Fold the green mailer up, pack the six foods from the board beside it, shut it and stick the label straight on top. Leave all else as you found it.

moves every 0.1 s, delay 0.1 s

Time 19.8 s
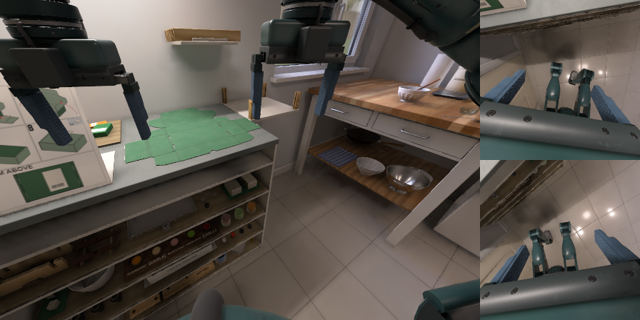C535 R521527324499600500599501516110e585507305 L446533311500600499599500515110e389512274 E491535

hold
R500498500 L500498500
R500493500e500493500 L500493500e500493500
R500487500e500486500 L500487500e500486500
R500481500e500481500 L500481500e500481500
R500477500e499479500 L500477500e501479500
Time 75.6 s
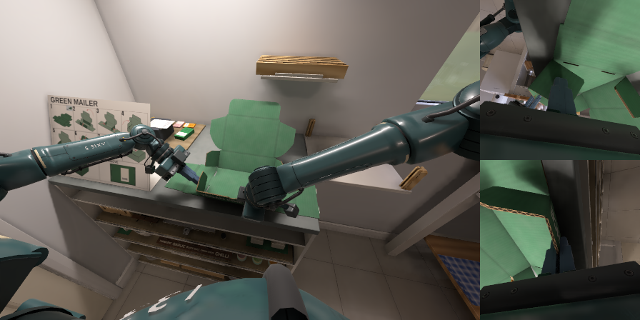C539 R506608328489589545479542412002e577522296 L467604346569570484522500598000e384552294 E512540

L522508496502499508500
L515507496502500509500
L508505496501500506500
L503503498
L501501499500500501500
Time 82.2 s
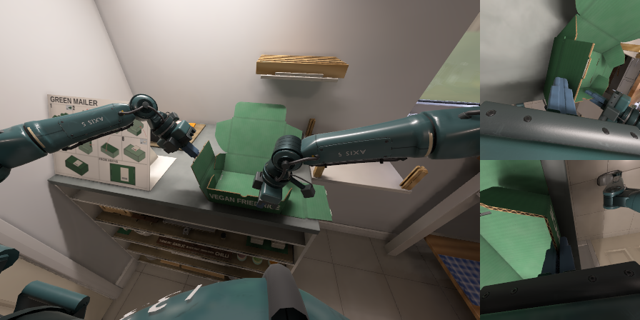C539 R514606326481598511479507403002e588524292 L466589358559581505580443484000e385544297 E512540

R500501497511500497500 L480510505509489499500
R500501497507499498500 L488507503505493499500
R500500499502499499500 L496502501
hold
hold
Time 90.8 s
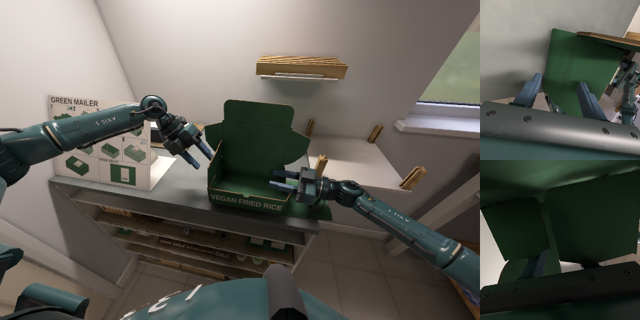C539 R525597346407507536464503407045e611583260 L472591354556582490581443486060e390546303 E512540

L509499504499502498500
L514503502499502498500
L517508499500501498500
L518511497500500497500
L516513497
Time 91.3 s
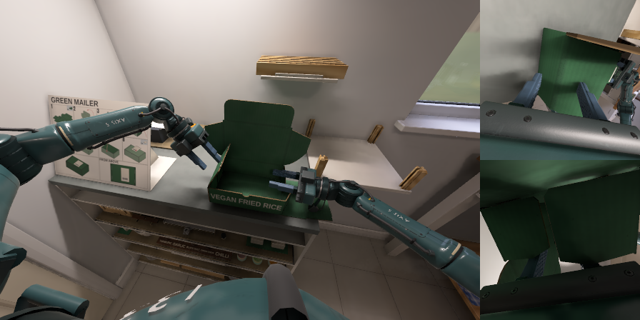C539 R525597346407507536464503407045e611583260 L478592354559580488578440484060e393547305 E512540

L513515498499500499500
L510517498500500501500
L507514500506500505500
L505510501511500509500e501491502
L503507501514499511500
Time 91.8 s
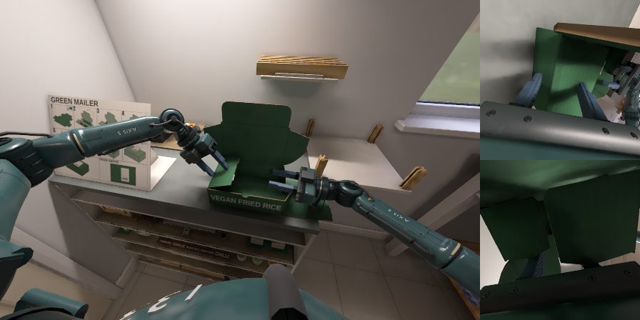C539 R525597346407507536464503407045e611583260 L483599353557582493580443481060e396550307 E512540

L503506502514498512500
L503507503514497512500
L503508504514497512500
L502508504514496512500
L502508504514495512500
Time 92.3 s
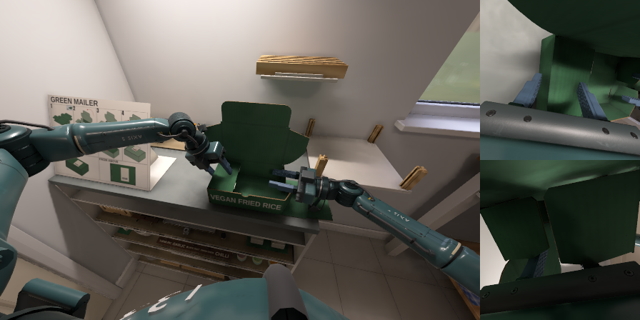C539 R525596346407507536464503407045e611583260 L484602354537591518591468473060e397544309 E512540

L502509505514495512500
L501510506514495512500
L501510507514494512500
L501510507513493511500
L500507504508495507500
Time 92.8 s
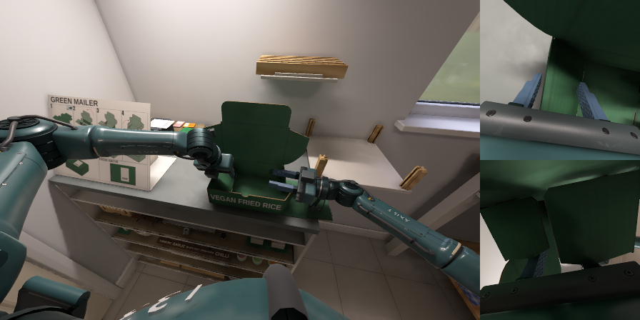C539 R525596346407507536464503407045e611583260 L485606357515589544597495478060e404543313 E512540

L500503502
hold
hold
L495504502500500500460
L490507503500500500460
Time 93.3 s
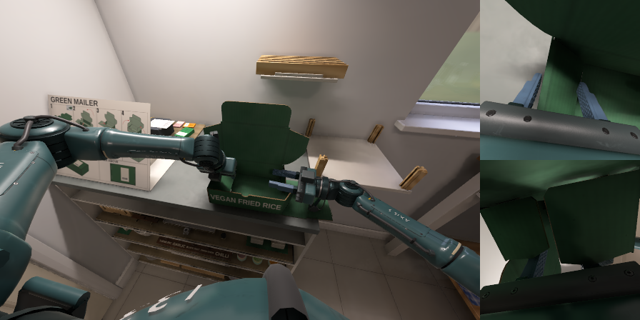C539 R525596346407507536464503407045e611583260 L485607358510587549598500480060e407544315 E512540

L488507503500500501460
L489503503500500501460
L491501502500500500460
L492500502500500500467
L494500502
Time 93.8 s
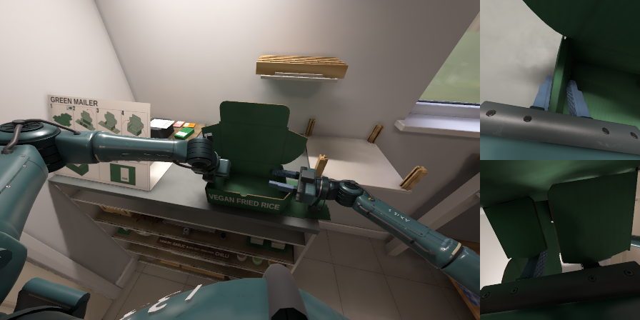C539 R525596346407507536464503407045e611583260 L480609358510587549598499480024e404545313 E512540

L496500502
hold
L501499500
hold
hold
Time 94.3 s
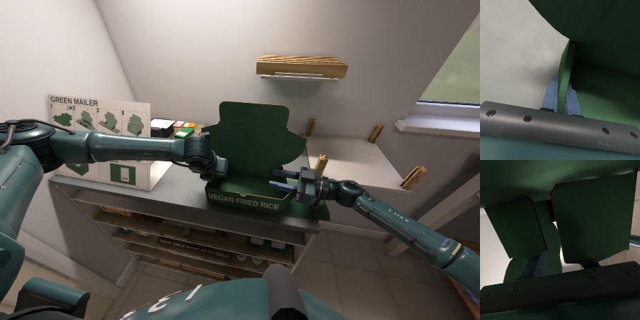C539 R525597346407507536464503407045e611583260 L479609359509587549598500481009e402544312 E512540

hold
L502506500500501500505
L502512500
L501517500
L501522500
L501526499
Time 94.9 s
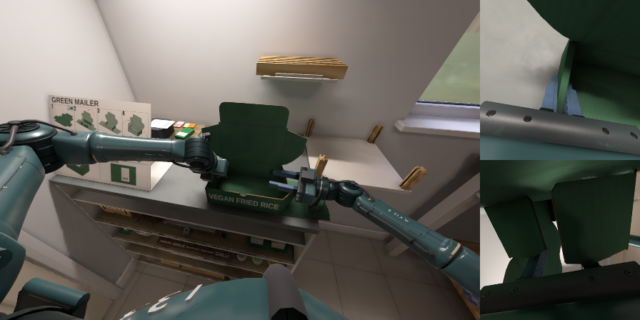C539 R525597346407507536464503407045e611584261 L479610360509586549598501480009e403545313 E512540

L501529499
L500525499498500499505
hold
hold
hold
